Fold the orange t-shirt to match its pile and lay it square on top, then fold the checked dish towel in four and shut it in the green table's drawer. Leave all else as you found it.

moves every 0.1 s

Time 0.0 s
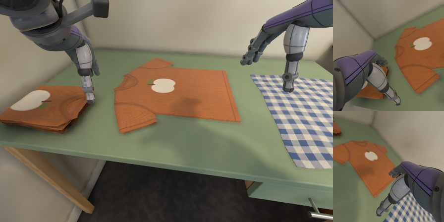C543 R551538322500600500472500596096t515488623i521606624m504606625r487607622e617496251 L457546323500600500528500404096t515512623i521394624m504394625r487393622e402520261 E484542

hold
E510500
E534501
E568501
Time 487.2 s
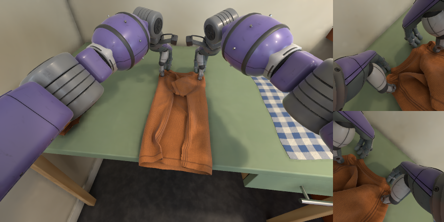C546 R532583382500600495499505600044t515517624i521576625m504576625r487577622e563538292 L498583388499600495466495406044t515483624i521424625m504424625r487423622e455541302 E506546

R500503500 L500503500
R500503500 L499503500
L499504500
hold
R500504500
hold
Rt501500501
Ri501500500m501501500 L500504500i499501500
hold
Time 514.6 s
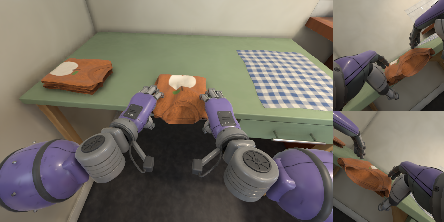C546 R528583327496571570496430571083t515498624i521596626m504596625r487596622e605563256 L491583330524571566476570433083t515502624i521404625m504404625r488404622e401576262 E506546

R499506508509500500500 L502505508508500497500
R499503506506500500500 L502503506506500498500
R500502503503500500500 L501502503
hold
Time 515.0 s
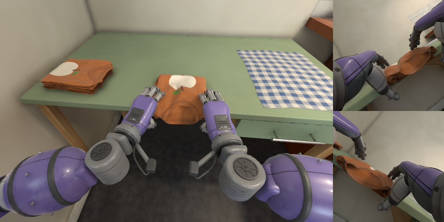C546 R528585330495564576496424564083t515498624i521596626m504596625r487597622e604566256 L492585333526565572478576439085t515503624i521403625m504404625r488403622e402579259 E506546

hold
R500500500
hold
R500500501 L500500501
R500500502 L500500502501500500500
R499500503 L501500503
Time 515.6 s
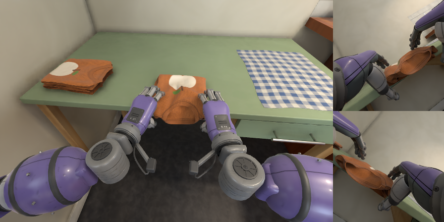C546 R528585330496564576496423564083t515498624i521596626m504596625r487597622e604566256 L492585333526564572478577440085t515503624i521403625m504404625r488403622e402579259 E506546

R499500504 L501500504
R499500505 L501500505500501500500
R498500505 L501500505
R498500505 L501500505
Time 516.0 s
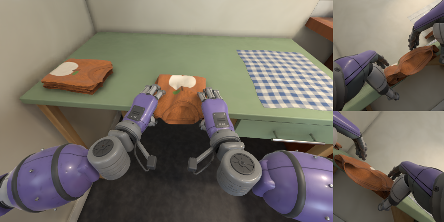C546 R527585332496564576496423564083t515498624i521596626m504596625r487597622e603566257 L493585335526564572478577440085t515503624i521403625m504404625r488403622e403579260 E506546

R499500505 L502500505
R500500505 L502500505e502498505
R500500505r500499500 L502500505t500499500i500501500r500501500
R500500506t501505501i500498500m500499500r500495500 L502500505m500501500
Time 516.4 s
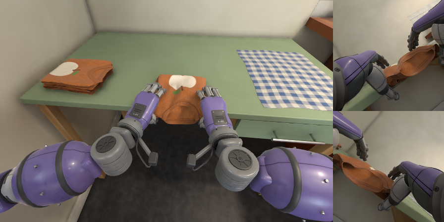C546 R527585334496564576496423564083t515498625i521596626m504596625r487596622e602566258 L493585337526564572478577440084t515502624i521404625m504404625r488403622e404579262 E506546

R500500507t500502500m500498500r500499500 L502500506t500498500i500502500m500502500r500502500
R500500506t500503500m500499500r500496500 L501500505t500495501i500503501
R499500504t500509501i499495501m500497500r500497500 L501500504t500499500i500501500
Rt501515501i499492501m500495500r500496500
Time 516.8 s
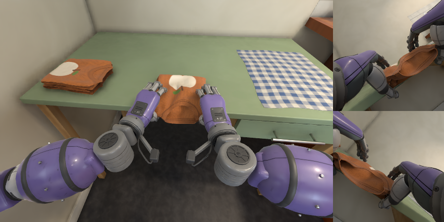C546 R527585337496564576496423564072t515505625i521592626m504593625r487591622e602566259 L494585339527564572478577440079t515500625i521406626m504405625r488405622e405579263 E506546

Rt500510500i500494500m500496500
R501499500t500502500i500500499m500499500r500498500
Rr500498500 Lr500502500
Rt500499500r500499500 Lt500495500i500503500m500502500r500506500
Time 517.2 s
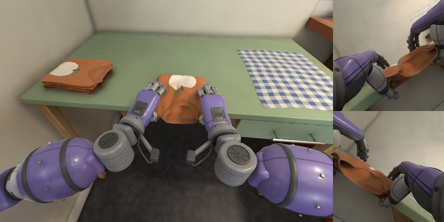C546 R527585336495564576496424564069t515506625i521590626m504591625r487589622e602566259 L494585339526564572478577440080t515500624i521406625m504405625r488406622e405579263 E506546

Rt500496499r500501500 L500499500t500498500i500502500r500501500
R500500500i500501500r500503500 Lt500495500i500503500m500502500r500504500
Rt499496499r500501500 Lt500488501i500507501m500504500r500505500
R500499499t500508500i500494500m500497500r500495500 L499500499t500499500i500501500m500501500r500502500
